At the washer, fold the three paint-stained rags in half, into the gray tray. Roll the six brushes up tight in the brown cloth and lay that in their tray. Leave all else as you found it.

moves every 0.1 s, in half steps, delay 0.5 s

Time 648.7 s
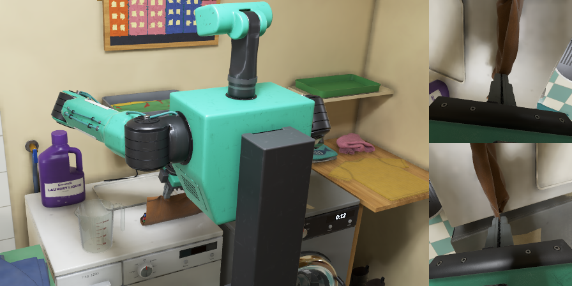C522 R498717670483594529453466582002e594665686 L467717651477594526546534418001e400626611

hold
R501498497497500499500 L499500498497500499500
R501498497494500496500 L499500498494500496500
R499498498487500494500 L499498498489500493500
R499498498482500491500e488488508 L499498496482500491500
R499500498479500488500 L499500496477500488500
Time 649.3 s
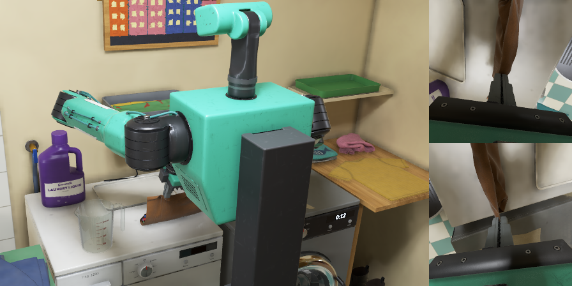C522 R498717670483594529453466582002e594665686 L467717651477594526546534418001e400625611

R499500498476500485500 L499500498477500486500
R499498498474500485500 L499498498474500485500
R499496498474500485500 L499496498474500485500
R501496496474500485500 L501498497474500485500
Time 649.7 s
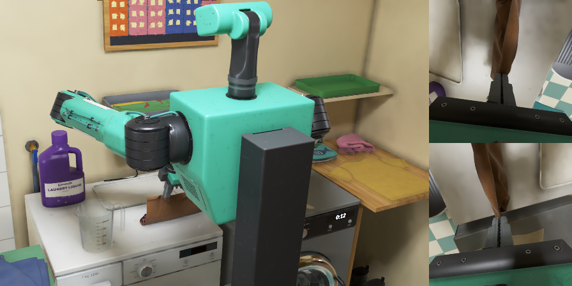C522 R498717670486596523452473584002e593664687 L467717651481596520547527416001e399625610

R501498496474500485500 L501500496474500485500
R499498498474500485500 L501498497474500485500
R499498498475500487500 L499498498475500487500
R499498498477500488500 L499498498477500488500
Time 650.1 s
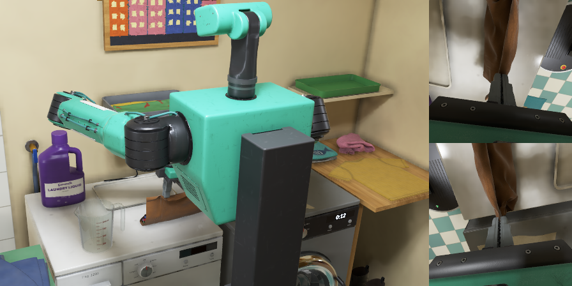C522 R498717671497600506451494587002e590662688 L467717651491600502549507413001e398626609

R501498497482500489500 L501500496480500490500
R501498497487500492500 L501498497487500492500
R501498497492500494500 L499498498492500496500e506504504
hold
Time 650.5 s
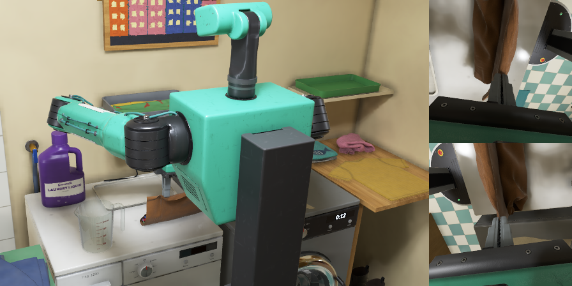C522 R498717670508599486451516586002e586662689 L467717651502599483549485414001e397629608

hold
L501498497500500500500
R499498498
hold
